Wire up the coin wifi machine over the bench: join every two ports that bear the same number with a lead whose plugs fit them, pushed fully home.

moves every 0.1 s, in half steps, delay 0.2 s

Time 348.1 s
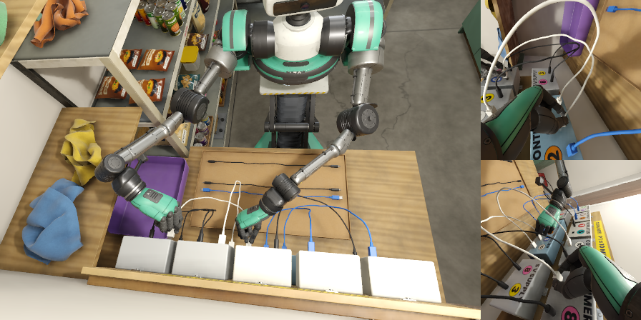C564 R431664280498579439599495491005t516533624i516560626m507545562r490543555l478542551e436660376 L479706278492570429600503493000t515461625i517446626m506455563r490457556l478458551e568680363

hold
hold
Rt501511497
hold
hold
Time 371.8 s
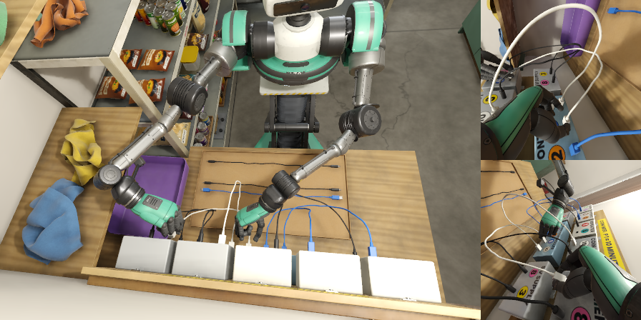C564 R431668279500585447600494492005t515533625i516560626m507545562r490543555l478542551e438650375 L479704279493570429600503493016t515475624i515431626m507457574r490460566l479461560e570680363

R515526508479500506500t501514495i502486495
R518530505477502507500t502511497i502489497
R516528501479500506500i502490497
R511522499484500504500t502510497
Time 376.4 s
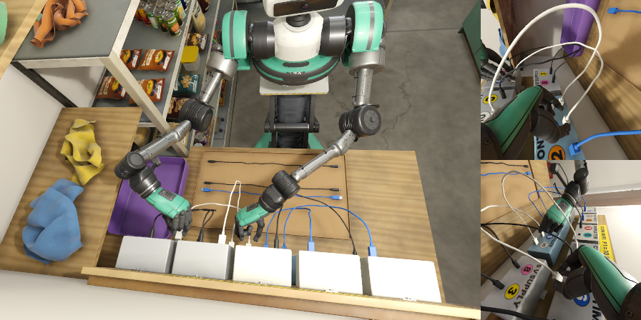C564 R435669279494568427600500492005t514532625i516559626m507545562r490543555l478542551e436678379 L479704279493570429600503493016t515475624i515431626m507457574r490460566l479461560e570680363

hold
Rt502510497i501490496
hold
hold
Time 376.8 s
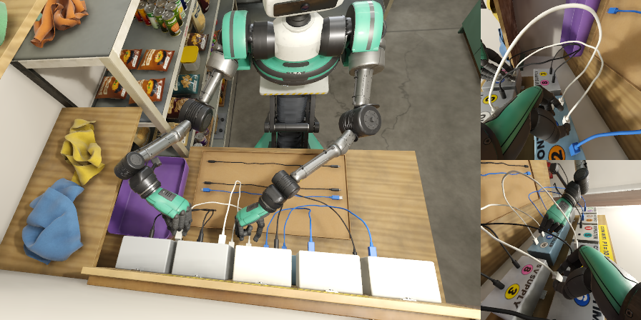C564 R435669279494568427600500492005t514532625i516559626m507545562r490543555l478542551e436678379 L479704279493570429600503493016t515475624i515431626m507457574r490460566l479461560e570680363

hold
hold
R501498502
hold
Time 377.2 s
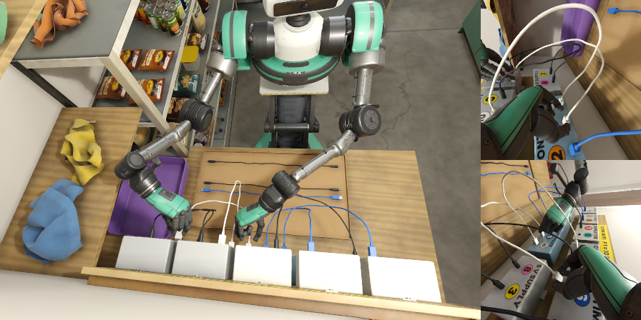C564 R435669279494568427600500492005t515532624i516559625m507545562r490543555l478542551e436678379 L479704279493570429600503493016t515475624i515431626m507457574r490460566l479461560e570680363

hold
R499504503
R500508504
R501514502
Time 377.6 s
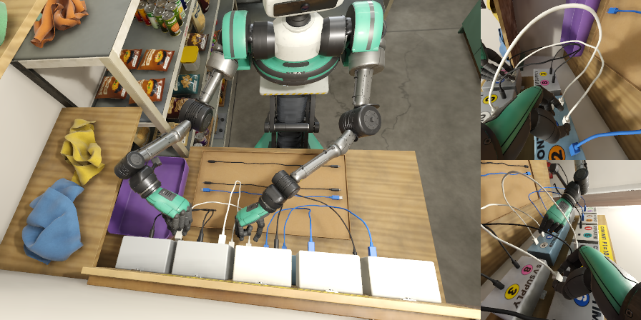C564 R435669279494568427600500492005t515532624i516559625m507545562r490543555l478542551e436678379 L479704279493570429600503493016t515475624i515431626m507457574r490460566l479461560e570680363

R500514500
R500512496
R500506491
R499502489
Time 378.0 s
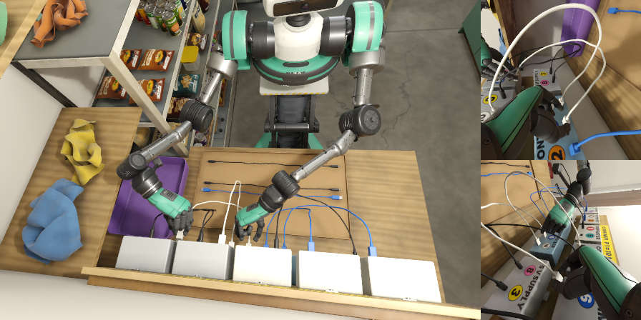C564 R435672279494568427600500492005t515532624i516559625m507545562r490543555l478542551e436680380 L479704279493570429600503493016t515475624i515431626m507457574r490460566l479461560e570680363

R500498491
R500492496
R500490500
R501488502
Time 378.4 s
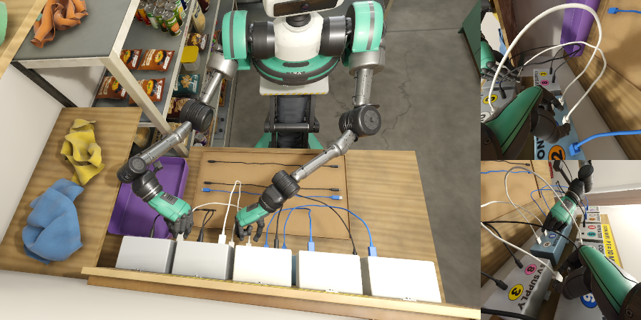C564 R434673277494568427600500492005t515532624i516559625m507545562r490543555l478542551e436679379 L479704279493570429600503493016t515475624i515431626m507457574r490460566l479461560e570680363

R501488502
R501488502
R499490503
R499492503
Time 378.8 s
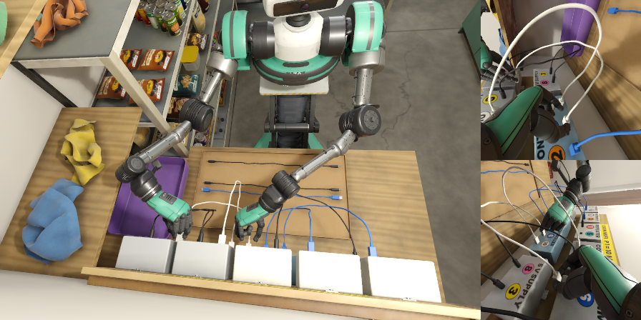C564 R435671277494568427600500492005t516532624i516559625m507545562r490543555l478542551e436677378 L479704279493570429600503493016t515475624i515431626m507457574r490460566l479461560e570680363

R501494502
R501494502
hold
hold
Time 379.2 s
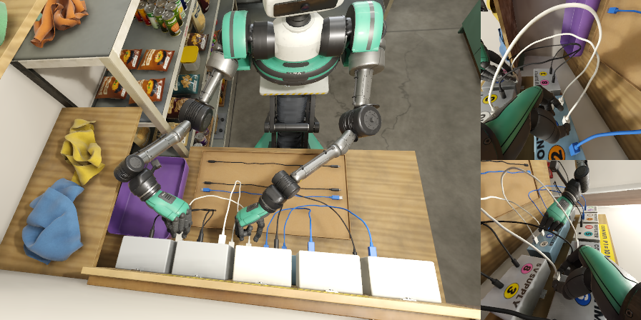C564 R435670277494568427600500492005t516532624i516559625m507545562r490543555l478542551e436677378 L479704279493570429600503493016t515475624i515431626m507457574r490460566l479461560e570680363

hold
hold
hold
R501500506
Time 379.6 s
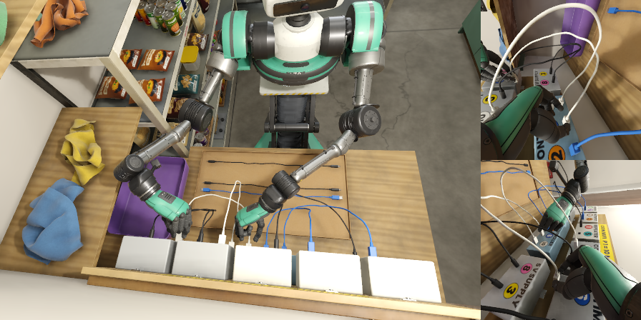C564 R435669277494568427600500492005t516532624i516559625m507545562r490543555l478542551e436676378 L479704279493570429600503493016t515475624i515431626m507457574r490460566l479461560e570680363

R500500513
R499494516
R495486513
R491482509
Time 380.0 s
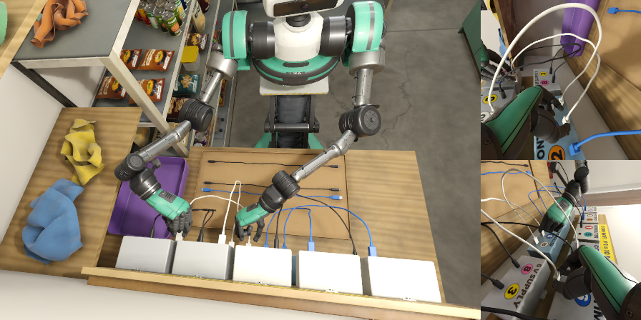C564 R435670279494568427600500492005t516532624i516559625m507545562r490543555l478542551e436678379 L479704279493570429600503493016t515475624i515431626m507457574r490460566l479461560e570680363

R487476504
R487476500
R488478499
R493488499
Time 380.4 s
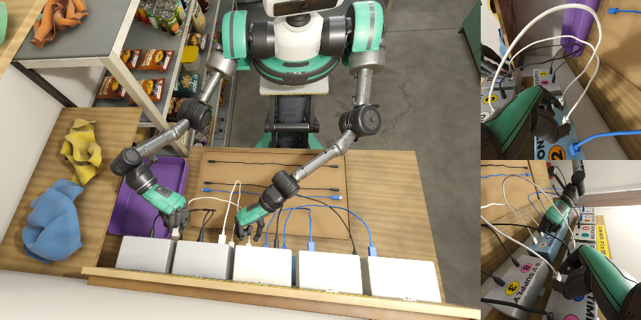C564 R433666281494568427600500492005t516532624i516559625m507545562r490543555l478542551e435676379 L479704279493570429600503493016t515475624i515431626m507457574r490460566l479461560e570680363

R497494499
hold
hold
hold
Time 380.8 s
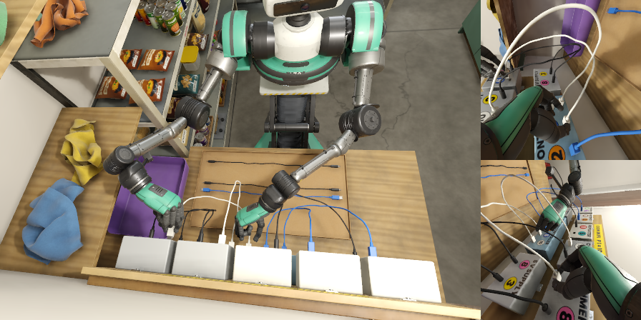C564 R431663280494568427600500492005t516532624i516559625m507545562r490543555l478542551e434673378 L479704279493570429600503493016t515475624i515431626m507457574r490460566l479461560e570680363

hold
hold
R500502500
R502506499
R502506499
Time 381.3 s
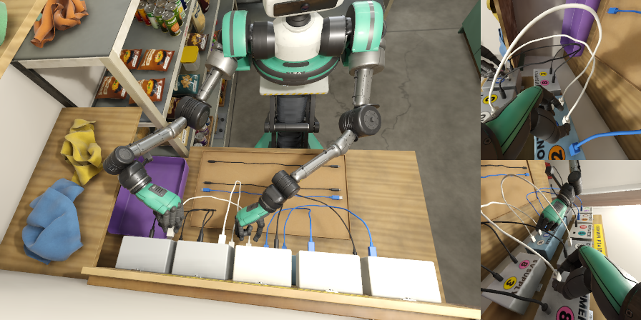C564 R431663280494568427600500492005t516532624i516559625m507545562r490543555l478542551e434673378 L479704279493570429600503493016t515475624i515431626m507457574r490460566l479461560e570680363

R501504497
hold
R501500497
hold
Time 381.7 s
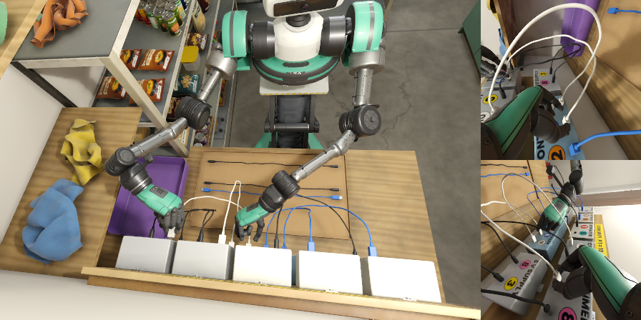C564 R431665280494568427600500492005t516532624i516559625m507545562r490543555l478542551e434674378 L479704279493570429600503493016t515475624i515431626m507457574r490460566l479461560e570680363

R501498497
hold
R500498496
hold
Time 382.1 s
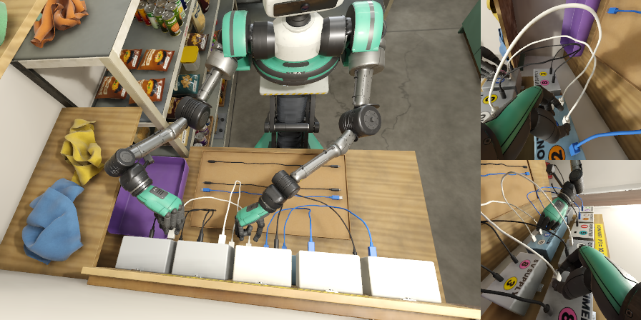C564 R431665279494568427600500492005t516532624i516559625m507545562r490543555l478542551e435673378 L479704279493570429600503493016t515475624i515431626m507457574r490460566l479461560e570680363

hold
Rt500513497i502489497
Rt500515496i502487496
Rt500519494i503483494m500500501
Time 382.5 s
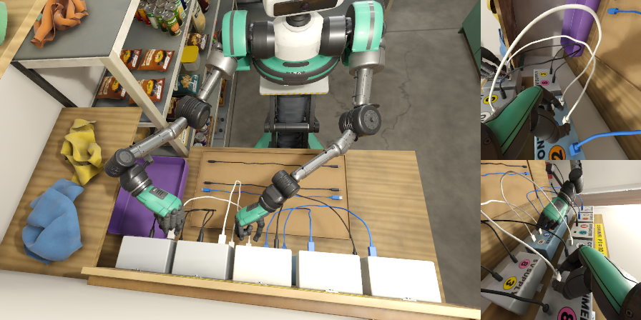C564 R431664279494568427600500492005t516532624i516559625m507545562r490543555l478542551e435672378 L479704279493570429600503493016t515475624i515431626m507457574r490460566l479461560e570680363

R499498498t501525490i504475489
Rt502528488i505472487
R500498496t502528488
R501500493
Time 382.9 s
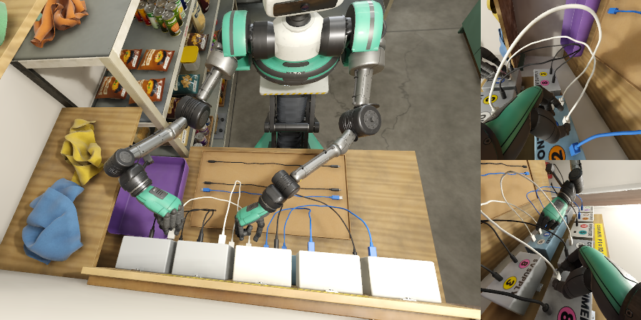C564 R431664279494568427600500492004t515533624i518559626m507545563r490543555l478542551e435672378 L479704279493570429600503493016t515475624i515431626m507457574r490460566l479461560e570680363

R500500491
R499502489
hold
hold
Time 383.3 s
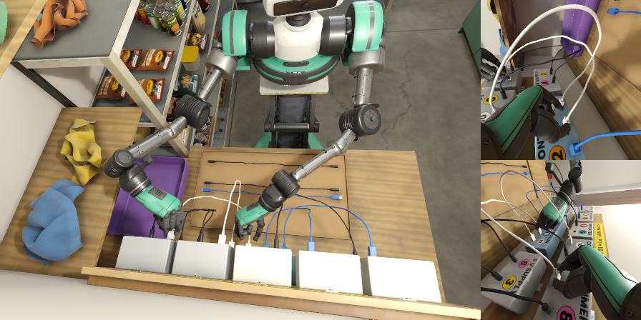C564 R431664278494568427600500492003t515534624i517559626m507545563r490543555l478542551e435671378 L479704279493570429600503493016t515475624i515431626m507457574r490460566l479461560e570680363

R500502496498500492500
R500502500497500486500
R500502500499500489500
R501500497500500496500
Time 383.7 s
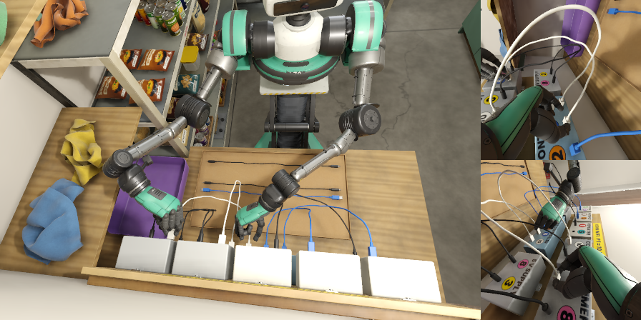C564 R431664278496568427600496492003t516534624i517559626m507545563r490543555l478542551e435671378 L479704279493570429600503493016t515475624i515431626m507457574r490460566l479461560e570680363

R501500493
R502500490
hold
R500504491
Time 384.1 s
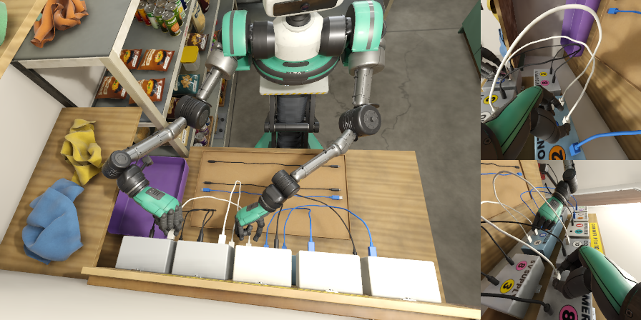C564 R431664278499568427599493492003t516534624i517559626m507545563r490543555l478542551e435672378 L479704279493570429600503493016t515475624i515431626m507457574r490460566l479461560e570680363

hold
hold
hold
Rt503531486i505468483
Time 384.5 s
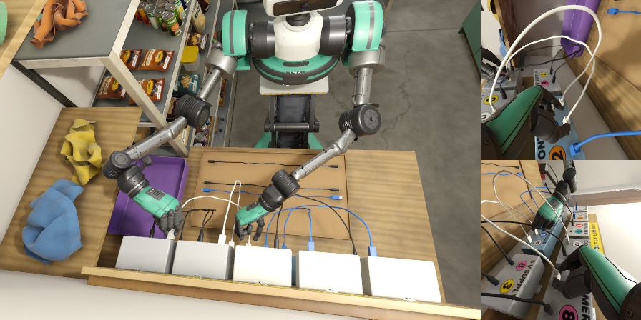C564 R431664278499568427599493492003t516534624i517559626m507545563r490543555l478542551e435671378 L479704279493570429600503493016t515475624i515431626m507457574r490460566l479461560e570680363

Rt503534483i506465480
R499502489t504535483
R499504485i507465480
R498504483
R499506480
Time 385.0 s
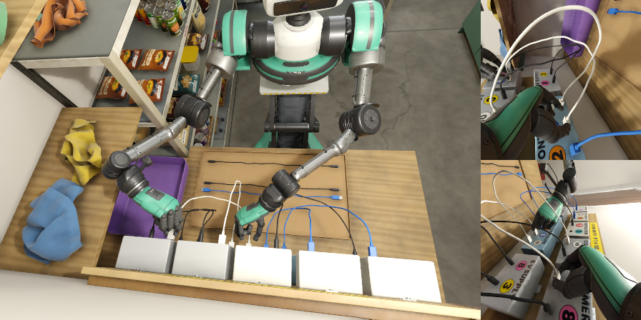C564 R431664278499568427599493492003t517534624i516559625m507545563r490543555l478542551e435671378 L479704279493570429600503493016t515475624i515431626m507457574r490460566l479461560e570680363

R498508479
R498508479t502536482
R498508479
hold
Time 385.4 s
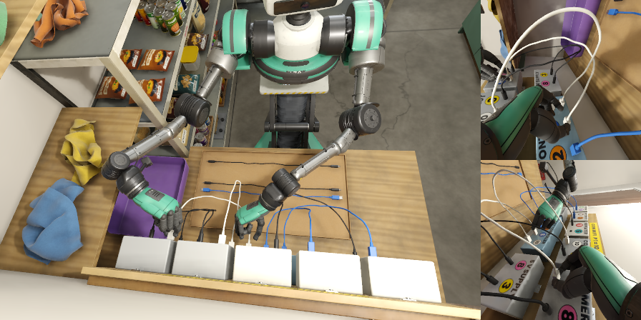C564 R431664277499568427599493492003t518534624i516559625m507545563r490543555l478542551e435669377 L479703280493570429600503493016t515475624i515431626m507457574r490460566l479461560e570680363

hold
R499510480498500505500
R497510481501500511500
R496510479500502509500
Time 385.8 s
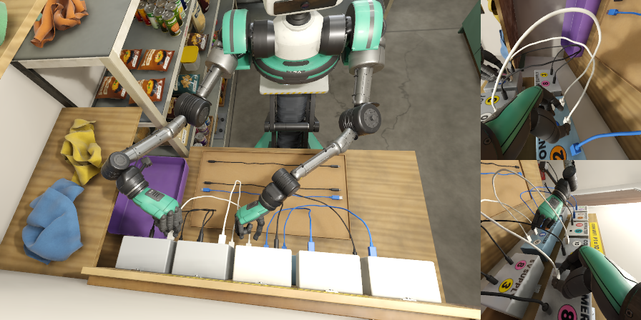C564 R431663277499568427599493492003t518534624i516559625m507545563r490543555l478542551e435669377 L479703280493570429600503493016t515475624i515431626m507457574r490460566l479461560e570680363

R496510479
hold
hold
hold
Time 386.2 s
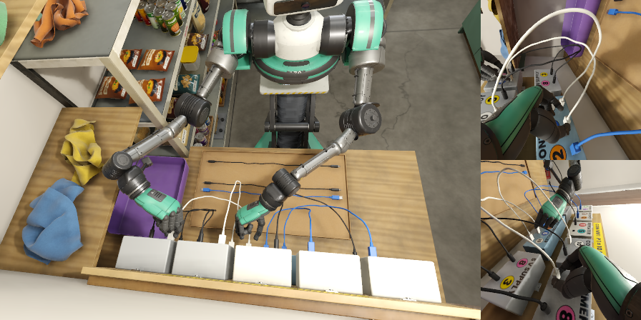C564 R431664277495568427600499492003t519535624i516559625m507545563r490543555l478542551e436669377 L479703280493570429600503493016t515475624i515431626m507457574r490460566l479461560e570680363

R496510482501494502500
R494510483500488504500
R494510483501486506500
R494510483501486506500
hold
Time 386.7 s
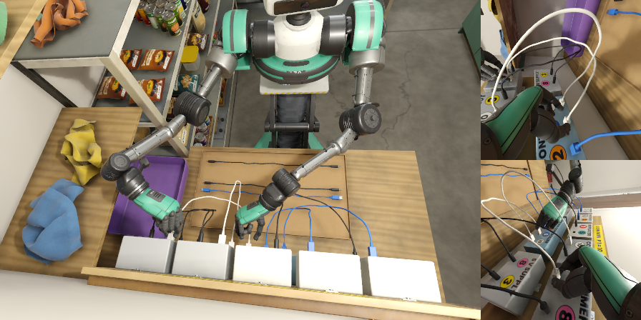C564 R431664277497568427600500496002t520535624i516560625m507545563r490543555l478542551e436666376 L479703280493570429600503493016t515475624i515431626m507457574r490460566l479461560e570680363

R496510482
hold
R496510482
hold
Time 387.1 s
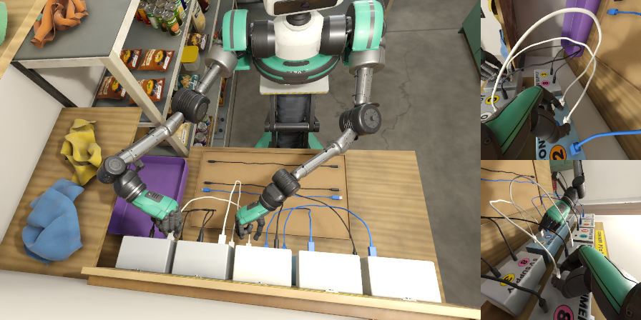C564 R431664277500569427600503503002t521536623i515561626m507545563r490543555l478542551e436661376 L479703280493570429600503493016t515475624i515431626m507457574r490460566l479461560e570680363

hold
R496510482
R494510483
R491510482
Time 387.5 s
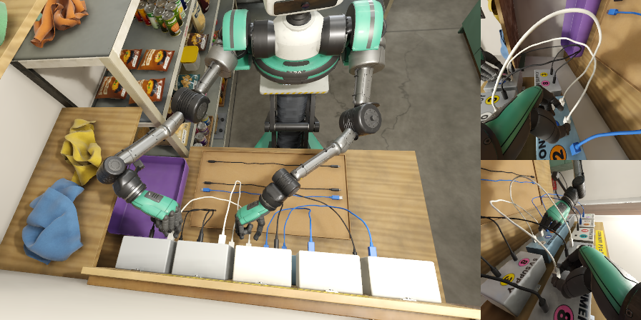C564 R430664277500569427600503503001t521537623i515561626m507545563r490543555l478542551e436661376 L479703280493570429600503493016t515475624i515431626m507457574r490460566l479461560e570680363

hold
R492510484
hold
hold
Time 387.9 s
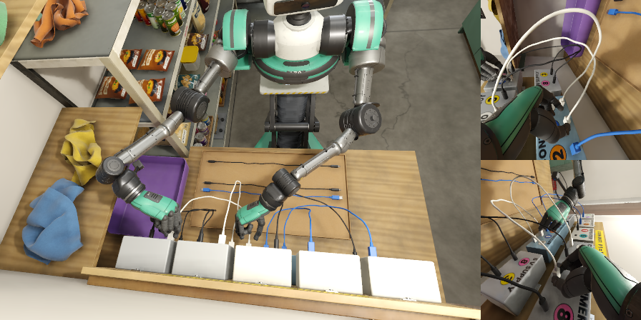C564 R430664276500569427600503503000t521538623i515562626m507545563r490543555l478542551e436660376 L479703280493570429600503493016t515475624i515431626m507457574r490460566l479461560e570680363

R497508486499506498500t498529486i507463482
R504506489498512496500t498525489i507467485
R505506491498514496500t498522490i506470487
R504504494498514496500t497521491i505472488
R503502496499514494500t497520492i505474490
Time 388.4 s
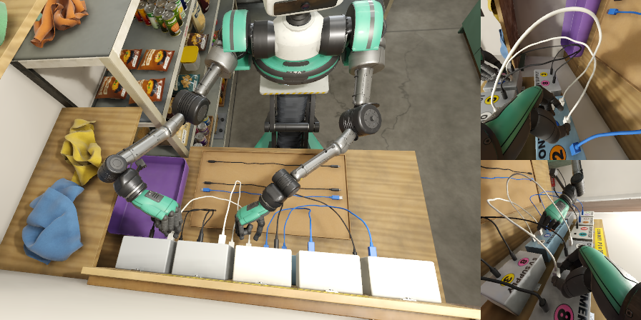C564 R430663277498568427600502498001t521537623i515562626m507545563r490543555l478542551e436663376 L479704280493570429600503493016t515475624i515431626m507457574r490460566l479461560e570680363

R502502499499512494500t497519492i504475490
R502502499t498519493i504476491
R501502497500504500500
Rt498520493i495478491
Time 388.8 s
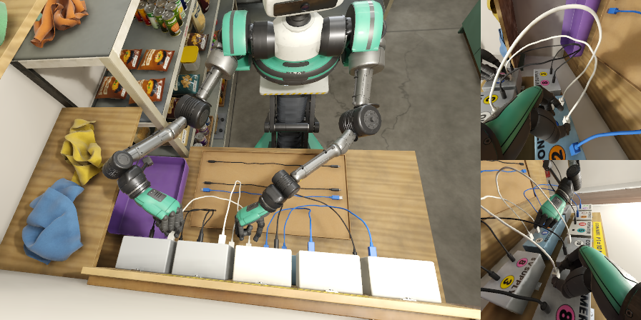C564 R431663277494568427599498490003t520535624i524561626m507545563r490543555l478542551e435670377 L479704279493570429600503493016t515475624i515431626m507457574r490460566l479461560e570680363

Rt501519493i504479492
hold
hold
hold
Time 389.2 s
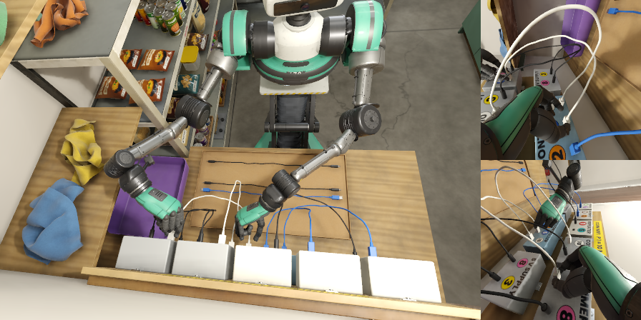C564 R431664277493568427599499489003t518535624i516561626m507545563r490543555l478542551e435671378 L479704279493570429600503493016t515475624i515431626m507457574r490460566l479461560e570680363

hold
Rt502519493i501479492
hold
hold
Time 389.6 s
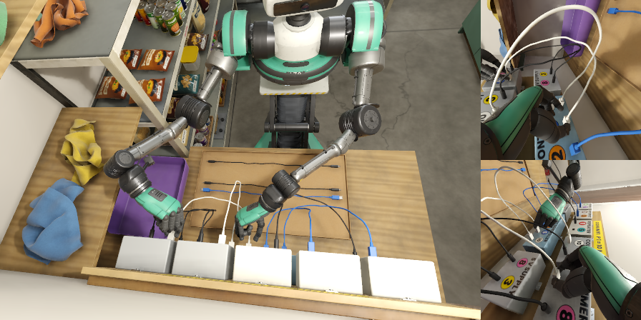C564 R431664277493568427599498489003t519535624i518561626m507545563r490543555l478542551e435671378 L479704279493570429600503493016t515475624i515431626m507457574r490460566l479461560e570680363

Ri502480493
Rt503520493
R499500498
R500500500t502514495i502486495
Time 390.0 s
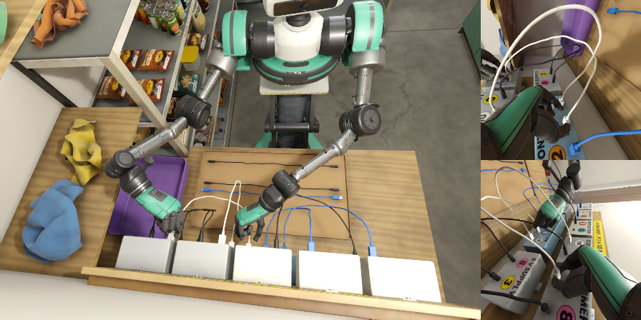C564 R431664277493568427599499489003t519535624i515561626m507545563r490543555l478542551e435671378 L479704279493570429600503493016t515475624i515431626m507457574r490460566l479461560e570680363

R503500501t501504499i501496499
Rt500499500i500500499
Rt500498500i500501500
Rt500498500i499502500
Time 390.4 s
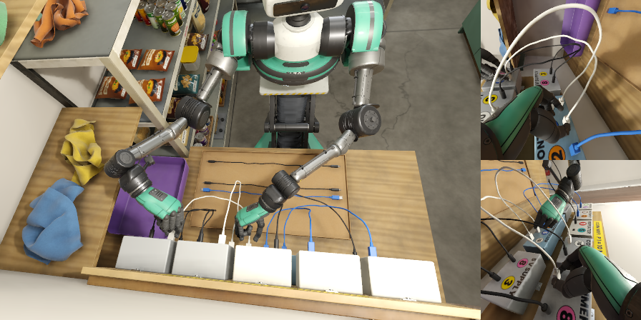C564 R431664278493568427599499489004t519535624i515562626m507545563r490543555l478542551e435672378 L479704279493570429600503493016t515475624i515431626m507457574r490460566l479461560e570680363

Rt500498500
R502500504t499494500i500506500m500500502r500499502l500499501
R503502514500498500500t498494500i500504500m500498504r500499504l500498504
R502504526501496502500t497496500i500503499m499499507r500498507l501497504
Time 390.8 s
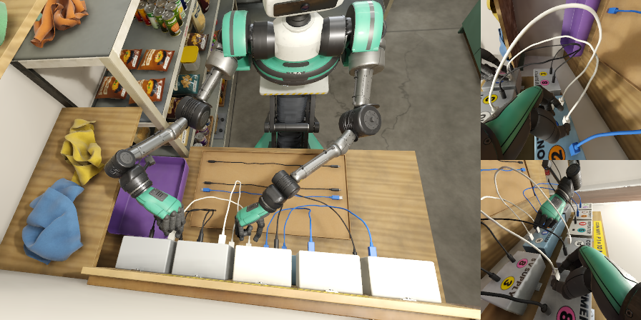C564 R431664277493568427599498489008t519532624i515564626m507545563r490543556l478542551e435672378 L479704279493570429600503493016t515475624i515431626m507457574r490460566l479461560e570680363

R503504532501496502500t497498500i500500499m499500505l501499505
R503504530501496502500m500500504r500499503
R502502517m500500502r500500502l500500502
Rm500500502r500500502l500500502
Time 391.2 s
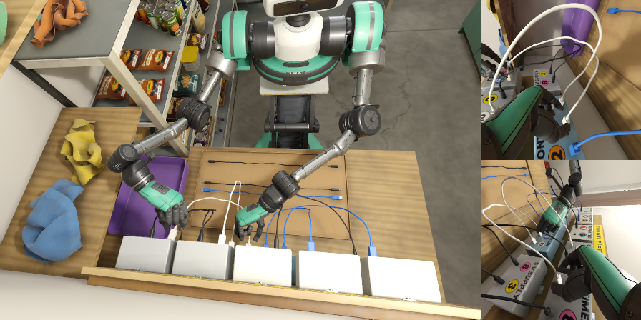C564 R432665283494568427600499491015t516527624i515568625m506544569r490541562l479539556e434676380 L479704279493570429600503493016t515475624i515431626m507457574r490460566l479461560e570680363

Rm500500502
Rm500500502r500500502l500500502
Rm500500502r500500502
Rm500500502
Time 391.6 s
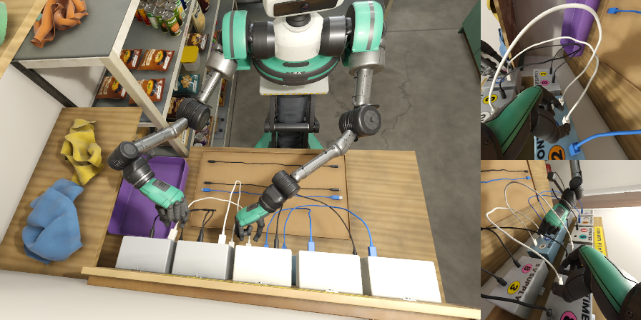C564 R432665284494568427600500492015t516526624i515568625m506544572r490541565l478539558e433678380 L479704279493570429600503493016t515475624i515431626m507457574r490460566l479461560e570680363

R501500502500502500500t499503500i500497500
R507502501498512501500i500498500
R509504500498518501500t500508498i501493498m500500499r500500498l501500499
R507502501500512500500t501500500i500499500m500500501r500499500l501500500
Rt501505499i501495499m500500499r500500499
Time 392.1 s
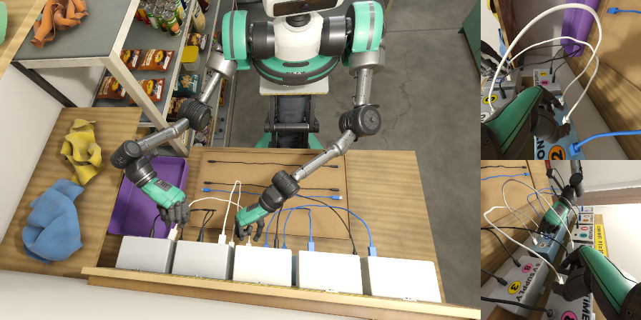C564 R433665284490568427599500487011t515529624i515566625m507543574r490541566l478539559e434680381 L479704279493570429600503493016t515475624i515431626m507457574r490460566l479461560e570680363

Rt499498501i499502501m500500501r500500501
Rt500501500i500499500
Rt500506499i500495499m500500499r500500499l500500499
Rt500504500i500497500m499500500r499500500l500500501
Ri500498501
